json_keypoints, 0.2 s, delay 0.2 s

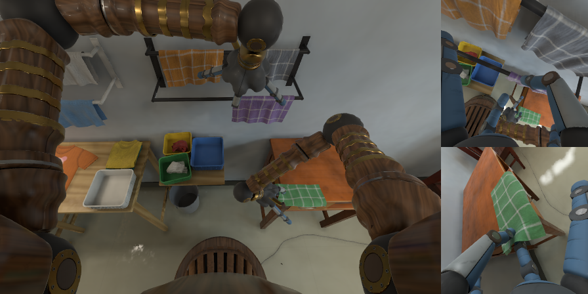R 428 -310 2, 22 -77 -61, -1 62 -79, 0, tips 0 -10 181, 139 0 163, 0 8 183, -139 0 163. L 612 -71 488, 50 1 -86, 82 -33 47, 44, tips 0 32 179, 144 0 159, 0 -32 179, -146 0 157. Base. Head 0 54. Camera 110 -1 861, 58 0 -82, 0 -100 0
{"right": {"points": [402.4, -217.8, 74.4, 428.4, -315.9, 9.6, 428.2, -303.5, -6.1], "thumb": [0.0, -10.4, 181.4], "index": [139.1, 0.0, 163.2], "middle": [0.3, 8.2, 183.0], "ring": [-139.2, 0.0, 163.1]}, "left": {"points": [551.6, -71.4, 591.3, 638.1, -81.3, 502.8, 585.9, -60.3, 472.5], "thumb": [0.0, 31.6, 178.9], "index": [144.0, 0.0, 159.4], "middle": [-0.2, -31.9, 179.2], "ring": [-146.1, 0.0, 157.5]}, "base": [0.0, 0.0, 0.000], "head": [-0.002, 0.951]}

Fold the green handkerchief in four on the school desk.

{"right": {"points": [401.7, -219.1, 77.4, 428.5, -316.4, 11.7, 428.2, -303.9, -4.0], "thumb": [0.0, 4.1, 173.8], "index": [126.3, 0.0, 171.8], "middle": [0.2, -12.8, 172.3], "ring": [-126.4, 0.0, 171.7]}, "left": {"points": [551.7, -71.4, 591.3, 638.2, -81.3, 502.8, 585.9, -60.3, 472.4], "thumb": [0.0, 31.8, 179.3], "index": [146.5, 0.0, 157.0], "middle": [-0.2, -32.0, 179.2], "ring": [-146.4, 0.0, 157.6]}}
